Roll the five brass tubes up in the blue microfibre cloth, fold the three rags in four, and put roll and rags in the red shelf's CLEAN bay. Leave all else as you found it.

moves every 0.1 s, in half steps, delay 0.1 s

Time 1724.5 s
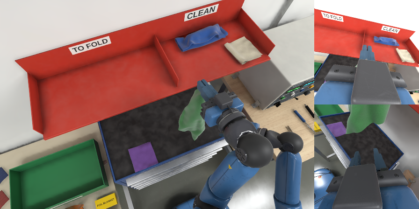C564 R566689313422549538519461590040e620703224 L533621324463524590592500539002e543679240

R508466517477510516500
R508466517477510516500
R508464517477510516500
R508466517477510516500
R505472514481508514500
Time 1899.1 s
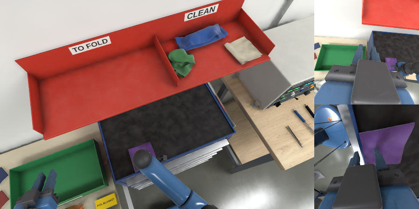C564 R484747282499600503461497592044e546696230 L412662264478553582597500525024e454699186

hold
R500498500
hold
R500502498
R500504500
R500504500
R500504500
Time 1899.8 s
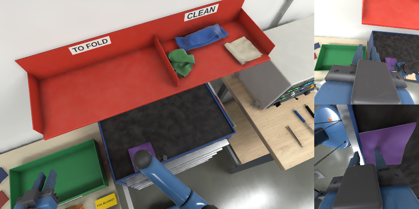C564 R485747282499600503461497592044e547696230 L412662264478553582597500525024e454699186

R500506500
R500506500
hold
hold
R500500498500500500497
R502500498
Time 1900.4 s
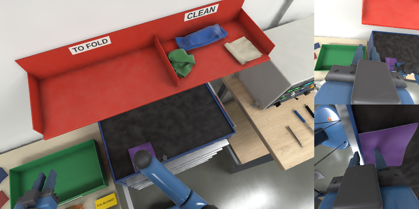C564 R484749282499600503461497592044e547696230 L412662264478553582597500525024e454699186

R502500496
R503500494
R503500494500500500497
R503500494
R503500494500500500497
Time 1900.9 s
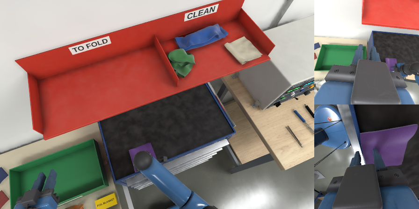C564 R485748281499600503461497592038e547697229 L412662264478553582597500525024e454699186

R501500494
R502500496500500500497
hold
R500500500500500500497
hold
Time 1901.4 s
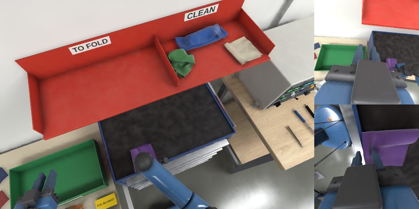C564 R485748280499600503461496592030e548697228 L412662264478553582597500525024e454699186

R500500500500500500497
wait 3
R500502500500500500515
R500504500
R500506502
R499508506
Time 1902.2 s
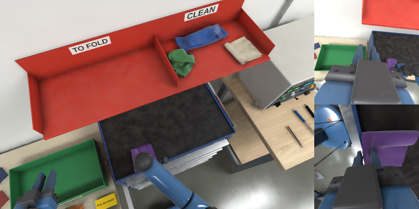C564 R485749280498600504461496592031e548697228 L412661263478553582597500525024e454699186

R497506506
R499506506
R499508506
hold
R500508502
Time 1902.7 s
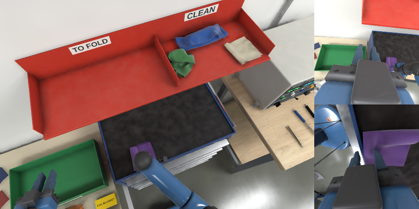C564 R485749281498600504461496592041e547696229 L412661263478553582597500525024e454699186

hold
hold
hold
R500494504
R499478506498500498500
R495466512
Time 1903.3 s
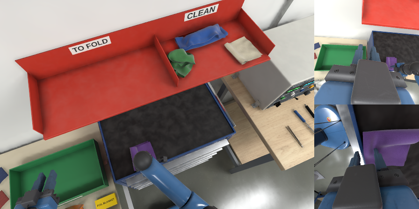C564 R485748282498600504461496592042e547696229 L412662263478553582597500525024e454699186

R494462519498500500500
R488470527496500500500
R485480537
R484486544498500498500
R482490546
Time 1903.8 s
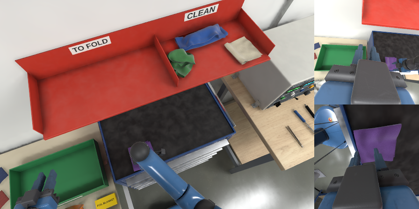C564 R482740288499600502461498592042e542693235 L412661263478553582597500525024e454699186

R480496546
R480504544498500500500
R482510544
R482512544500500500500
R485510535
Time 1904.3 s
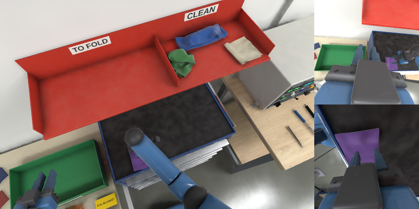C564 R477740301500600499461500592042e534685246 L412662264478553582597500525024e454699186

R490506527500500500500
R495502514
hold
hold
hold
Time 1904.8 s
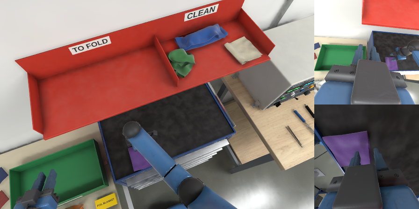C564 R474742307500600499461501592042e530679251 L412662264478553582597500525024e454699186

hold
R500500500500500500497
hold
hold
hold
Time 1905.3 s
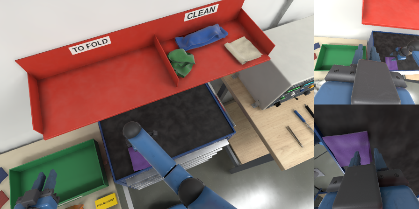C564 R474742307500600499461501592040e530679251 L412662264478553582597500525024e454699186

R500500498500500500497
hold
R500498500500500500496
hold
hold
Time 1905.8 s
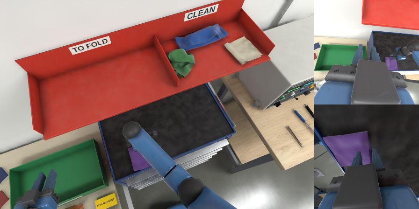C564 R474742307500600499461501592032e530679251 L412662264478553582597500525024e454699186

hold
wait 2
R496510500496500498500
R492522501492502497500
R490524503491502495500
R492522503491500495500
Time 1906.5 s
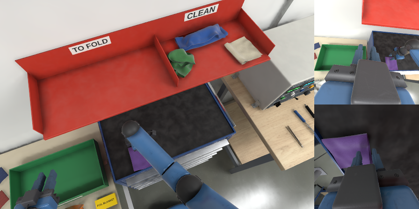C564 R473745307502600495462505592032e528676253 L412661263478553582597500525024e454699186

R496512500
hold
hold
hold
hold
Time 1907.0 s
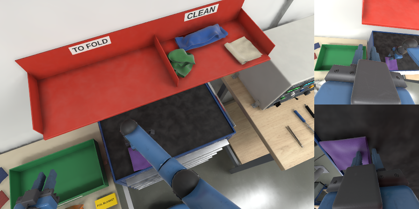C564 R472747307504600492462509592032e525671257 L412662264478553582597500525024e454699186

hold
R500500502
hold
hold
hold
hold
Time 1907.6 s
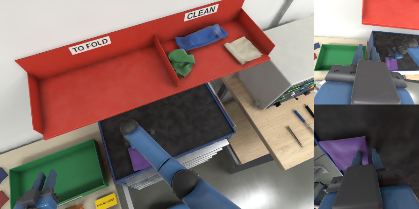C564 R472748308504600492462509592032e525671257 L412662264478553582597500525024e454699186

R500504500
R500508500
R500508500
R500506500
hold
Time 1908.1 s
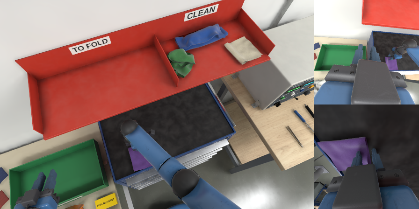C564 R472749308504600492462509592031e524670257 L412662264478553582597500525024e454699186

hold
hold
R502506498498500500497
R502506496
R503506494
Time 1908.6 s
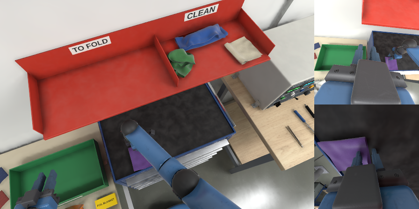C564 R472749308503600492462508592031e525670257 L412661263478553582597500525024e454699186

R503506490
R505506488498500498497
R507506485
R507506485498500498497
R507506485
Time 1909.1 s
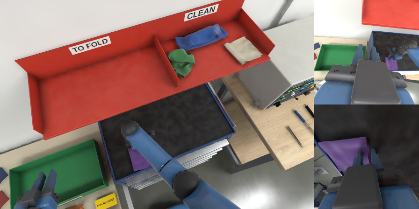C564 R473749307503600493462508592027e526673255 L412662264478553582597500525024e454699186

R507506485498500498497
R505508488
R503508492498498498497
hold
R503510494496500498497
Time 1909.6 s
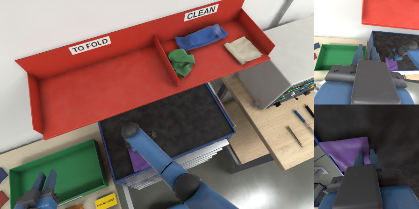C564 R473749305503600493462507592021e527674254 L412661264478553582597500525024e454699186

hold
R503508494498500498497
hold
R503508494498500500497
hold
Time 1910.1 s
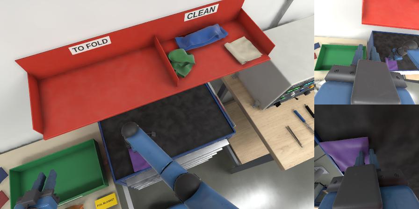C564 R473749305503600493462508592018e527674254 L412662263478553582597500525024e454699186

R503508494498500498497
hold
R504508496498500498497
hold
R504508496500500500497
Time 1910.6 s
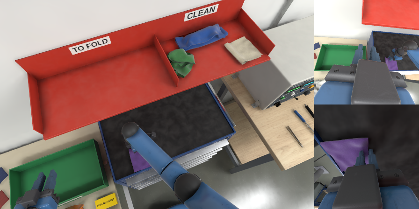C564 R473749305503600492462508592015e526674254 L412661263478553582597500525024e454699186

hold
R504508496498500498497
hold
R504508498500500500497
hold
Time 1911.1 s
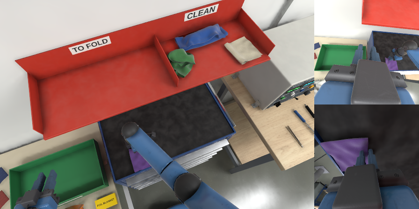C564 R473749305503600492462509592013e526674254 L412661263478553582597500525024e454699186

R504508498500500498497
hold
hold
R502510498498500500494
R502510498498500500494
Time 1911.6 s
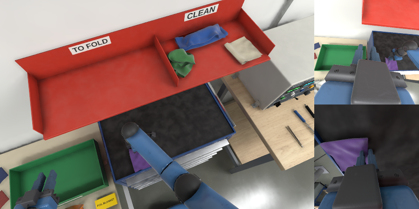C564 R473749305504600492462508592012e527674254 L412661263478553582597500525024e454699186

R504510498
hold
hold
hold
R504498496502500498500
R505486493
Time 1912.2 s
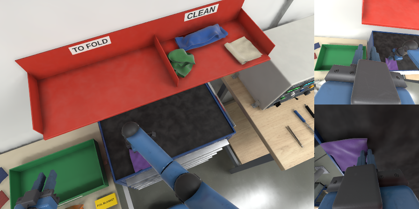C564 R473748305503600492462509592008e527674254 L412661263478553582597500525024e454699186

R504474496504500500495
R502464496504500502500
R503464492504500502500
R503464492504500502500
R503464492504500500500
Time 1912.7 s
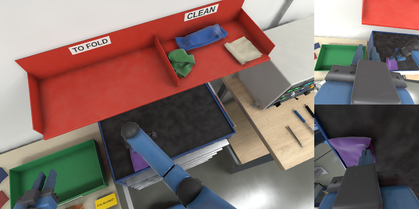C564 R474741303502600495462506592002e530679250 L412662264478553582597500525024e454699186

R503464490504500500500
R505466490504498502500
R505466491
R503472492502500502500
R501478494
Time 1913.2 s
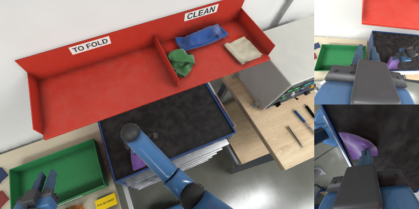C564 R475731301501600499461502592002e532683247 L412662264479553582597500525024e454699186

R502488496502500500500
hold
hold
hold
hold
R498506504
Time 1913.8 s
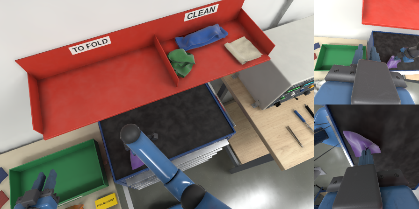C564 R475728300501600500461500592002e532683246 L412662264478553582597500525024e454699186

R497514508498500500500
R493522513496500500500
R489526515496500500500
R489528517
R489528517498500500500
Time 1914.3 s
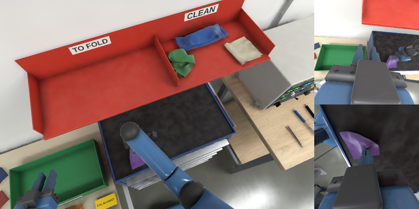C564 R474733303501600498461503592002e531681249 L412662263478553582597500525024e454699186

R491530515496500498500
R491528515496502498500
R491528513496502498500
R491528513496500498500
R493524513
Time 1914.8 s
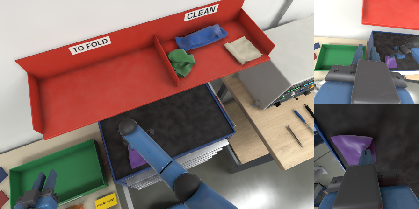C564 R471742307503600494462507592002e526673255 L412662264478553582597500525024e454699186

R495516509498500500500
R498508504
hold
hold
hold
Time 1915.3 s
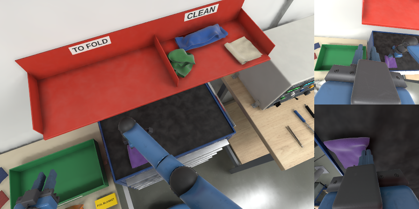C564 R470746309503600492462509592002e523667259 L412662264478553582597500525024e454699186

R500500498500500500534
hold
hold
hold
hold
hold
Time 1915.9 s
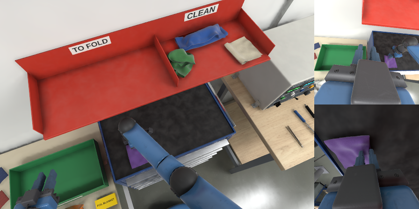C564 R470746309503600492462509592024e523667258 L412662264478553582597500525024e454699186

hold
hold
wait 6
R502486500498500498500
R502476500
R500472500
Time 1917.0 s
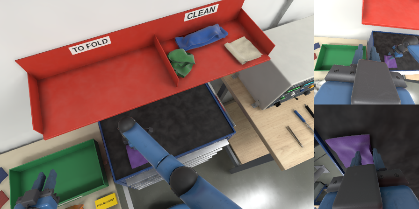C564 R470744309504600491462510592036e523667259 L412662264478553582597500525024e454699186

R502476498498498498500
R500484498
hold
hold
hold
R502514498500502500510
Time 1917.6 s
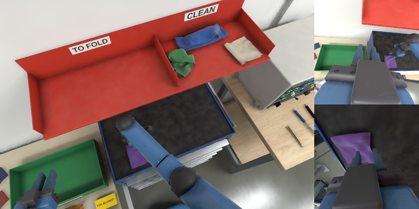C564 R470740309505599490461511592036e523668258 L412662264478553582597500525024e454699186

R503528494502502502500
R503534494
R503532494502500502500
R502516496
hold
